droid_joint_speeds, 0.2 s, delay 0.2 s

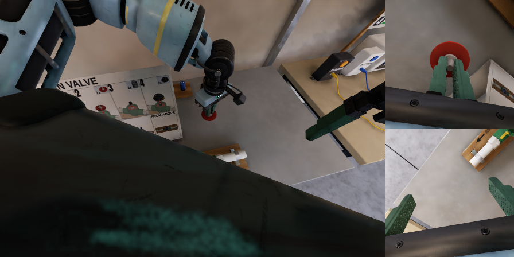R joints 122 46 -62 130 -63 111 -90, 329 -192 341, -1 0 -100, 0 100 0, 110. L joints 133 19 -120 105 -78 64 -41, 455 72 131, 0 0 -100, -87 49 0, 11. Torso joints 427. Base. Head 22 62. Camera 162 24 537, 43 17 -88, 37 -93 0

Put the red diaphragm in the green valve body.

[-0.02, 0.01, -0.01, 0.01, -0.02, -0.01, -0.01, 0.00, 0.09, -0.20, -0.02, 0.65, -0.27, -0.19, 0.87, 1.00, 0.006, 0.000, 0.000, 0.00, 0.00, 0.00]
